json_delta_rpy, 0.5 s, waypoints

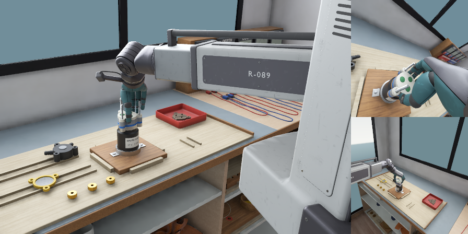R 623 320 152, 0 -1 -100, 97 -22 1, 52, tips 15 13 122, 21 81 123, 4 79 123, -12 72 120, -28 74 107. Base. Camera -399 533 572, 87 -31 -38, -32 -95 3

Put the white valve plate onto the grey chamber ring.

{"arm": {"position": {"x": 0.1, "y": -0.4, "z": 0.6}, "grip": 0.58, "thumb": {"thumb_x": 0.2, "thumb_y": -1.7, "thumb_z": 0.1}, "index": {"index_x": 0.1, "index_y": 1.2, "index_z": 0.0}, "middle": {"middle_x": 0.0, "middle_y": 0.9, "middle_z": 0.0}, "ring": {"ring_x": 0.0, "ring_y": 1.0, "ring_z": 0.0}, "little": {"little_x": 0.0, "little_y": 0.8, "little_z": -0.1}}, "base": {"forward": 0.0, "left": -0.2, "turn_left": 0.0}}
